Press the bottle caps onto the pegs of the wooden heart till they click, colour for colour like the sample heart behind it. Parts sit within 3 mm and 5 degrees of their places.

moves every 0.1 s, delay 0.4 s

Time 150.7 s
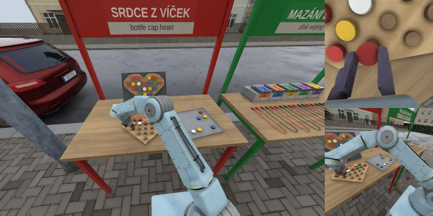C539 R445654387522594526577500437030e496569334

R500513500
R500512500
R500512499
R500512500
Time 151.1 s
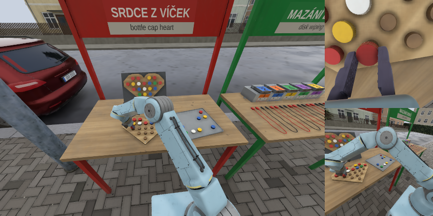C539 R445657387522594526577500437030e496571335

R500515500
R500516500
R500514500
R500508500498499499500
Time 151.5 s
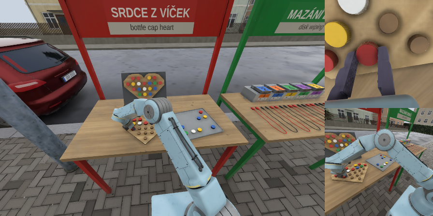C539 R445661387521594527577501437030e495573336

R500502500
R500501500
hold
hold
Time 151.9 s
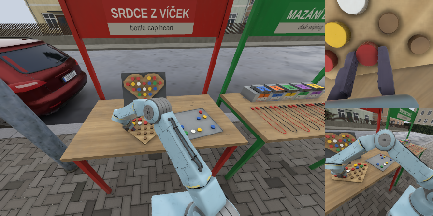C538 R445662387521594528577502436030e494573337

R500501500499500500511
hold
hold
hold
R500496500
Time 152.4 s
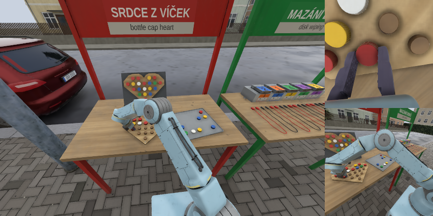C539 R445662387521594527578501437030e495573336

R501488499
R507481499e510488497
R516478500e516483497
R529482501e523479497
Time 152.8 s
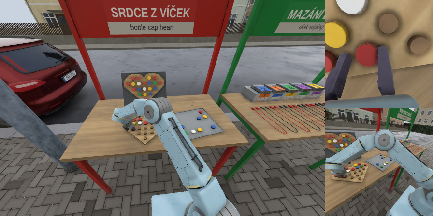C539 R445662387521594526577500437042e495573336

R541487502e530476498
R549492503e534477498
R552495503e535479497
R552497503e534482496
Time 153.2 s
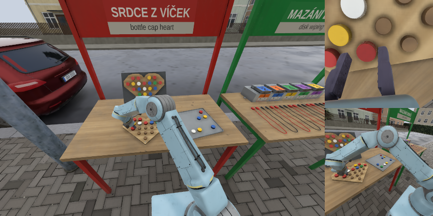C539 R449655387521594526578500437042e499568335

R554498503e533483496
R554499503e532485495
R552499503e530487495
R552500503e530489495
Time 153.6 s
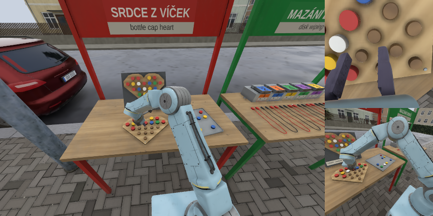C539 R468651388521594527578500437042e513558334

R553500503
R554501503
R553500503
R553501503
